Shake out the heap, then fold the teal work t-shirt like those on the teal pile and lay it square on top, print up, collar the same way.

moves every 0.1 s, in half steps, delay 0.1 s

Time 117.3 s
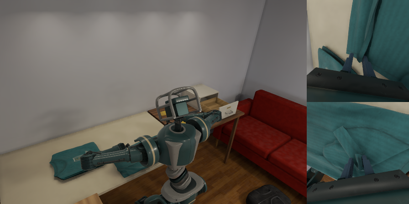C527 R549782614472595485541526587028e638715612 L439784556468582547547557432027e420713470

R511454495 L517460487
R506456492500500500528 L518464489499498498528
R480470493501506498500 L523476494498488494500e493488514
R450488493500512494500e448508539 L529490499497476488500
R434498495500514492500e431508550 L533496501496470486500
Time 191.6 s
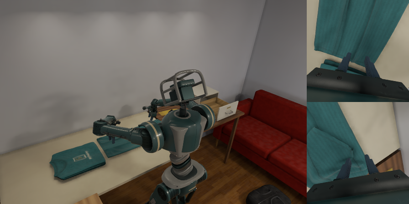C527 R505770677485595528472468591042e576693628 L432771588500600505568504426042e428687517

R505486503498536507500 L564486530503480497500
R507488502498536507500 L564486528503482495500
R507488504498536507500 L562486529503482495500
R505488505498536507500 L562488529503480495500
R505488503498536507500 L562488529503480497500
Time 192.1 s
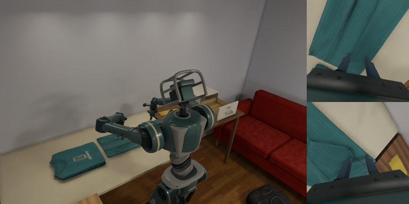C527 R506767678489595531505470595042e576691628 L449768596502600508580503440042e431686524

R505488503498536507500 L564486528505482497500
R505486503498536507500 L564486528505482495500
R507486502496536507500 L562488529503480495500
R507488502496536507500 L562488529503480495500
R507490502498536507500 L562486529503482497500e524490535
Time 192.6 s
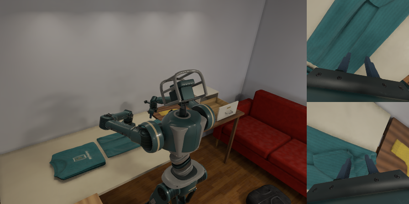C527 R508763679493595531538474589042e576690628 L465764604504599512589502455042e436686532

R505488503498536507500 L562486529503482497500
R505486503498536507500 L562486529503482495500
R505488503498536507500 L562486531505480495500
R504488501498536507500 L562488529503480497500
R506488500498536507500 L562488529503482497500
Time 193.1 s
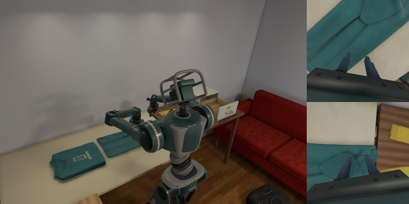C527 R509760680497595531567479571042e575688628 L482761611505599516596500472042e444684542

R507486502498536507500 L562486529503482495500
R507488502497536505500 L562486529505480495500
R504488501495534505500 L562486529505480497500
R504488501496536507500 L562486529503482497500
R505488503498536507500 L562486529503482495500
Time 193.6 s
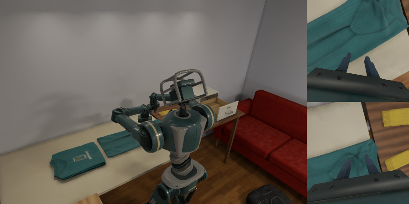C527 R511757680501596528587485546042e574687628 L498757619505598520599497489042e453684550

R507488502498536507500 L564486528503480495500
R505488503498536507500 L562488529503480497500
R507488502498536507500 L562488529503482497500
R504488501497532505500 L557488526505484497500
R502492501499520504500 L535492515503490497500
